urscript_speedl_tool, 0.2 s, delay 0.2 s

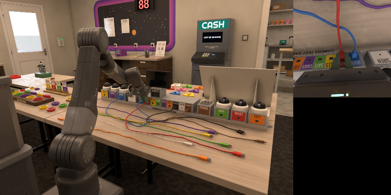R -21 394 1206, 27 87 42, -83 0 55, 14. Base. Camera 453, -1 29 96, 100 3 0

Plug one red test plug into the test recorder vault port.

speedl(in_tool([-0.016, 0.000, 0.006, 0.00, 0.00, 0.00]), a=5)
rq_move(255)
set_base([0.000, 0.000, 0.00])
